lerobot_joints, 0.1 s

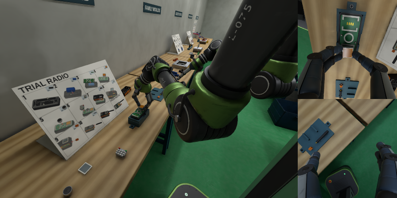R joints 36 -11 117 45 -90 73, 451 -379 153, 43 -18 -88, -39 -92 0, 126, tips 0 -75 146, 12 74 147, -12 74 147. L joints -34 6 89 -32 -72 -124, 497 2 75, -1 0 -100, 95 31 -1, 21, tips 0 19 145, 12 -19 146, -12 -18 147. Torso joints 779. Base. Camera 83 425 478, 56 -64 -52, -73 -68 6
{"right_j1.pos": 36.5, "right_j2.pos": -10.9, "right_j3.pos": 116.6, "right_j4.pos": 45.2, "right_j5.pos": -89.6, "right_j6.pos": 72.5, "right_grip.pos": 100, "right_thumb_x.pos": 0.0, "right_thumb_y.pos": -74.9, "right_thumb_z.pos": 145.6, "right_index_x.pos": 11.5, "right_index_y.pos": 73.7, "right_index_z.pos": 146.7, "right_middle_x.pos": -11.5, "right_middle_y.pos": 73.7, "right_middle_z.pos": 146.7, "left_j1.pos": -34.4, "left_j2.pos": 6.4, "left_j3.pos": 89.4, "left_j4.pos": -32.2, "left_j5.pos": -72.0, "left_j6.pos": -124.0, "left_grip.pos": 17, "left_thumb_x.pos": 0.0, "left_thumb_y.pos": 19.4, "left_thumb_z.pos": 145.0, "left_index_x.pos": 11.5, "left_index_y.pos": -18.8, "left_index_z.pos": 146.5, "left_middle_x.pos": -11.5, "left_middle_y.pos": -18.4, "left_middle_z.pos": 146.8, "t1.pos": 778.7, "forward.pos": 0.0, "left.pos": 0.0, "turn_left.pos": 0.0}

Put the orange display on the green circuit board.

{"right_j1.pos": 36.5, "right_j2.pos": -10.9, "right_j3.pos": 116.6, "right_j4.pos": 45.2, "right_j5.pos": -89.6, "right_j6.pos": 72.5, "right_grip.pos": 100, "right_thumb_x.pos": 0.0, "right_thumb_y.pos": -74.8, "right_thumb_z.pos": 145.6, "right_index_x.pos": 11.5, "right_index_y.pos": 73.6, "right_index_z.pos": 146.8, "right_middle_x.pos": -11.5, "right_middle_y.pos": 73.6, "right_middle_z.pos": 146.8, "left_j1.pos": -34.4, "left_j2.pos": 6.6, "left_j3.pos": 88.7, "left_j4.pos": -32.3, "left_j5.pos": -71.5, "left_j6.pos": -123.7, "left_grip.pos": 5, "left_thumb_x.pos": 0.0, "left_thumb_y.pos": 10.7, "left_thumb_z.pos": 142.4, "left_index_x.pos": 11.5, "left_index_y.pos": -11.9, "left_index_z.pos": 144.6, "left_middle_x.pos": -11.5, "left_middle_y.pos": -10.6, "left_middle_z.pos": 144.6, "t1.pos": 778.7, "forward.pos": -0.1, "left.pos": 0.1, "turn_left.pos": 0.0}
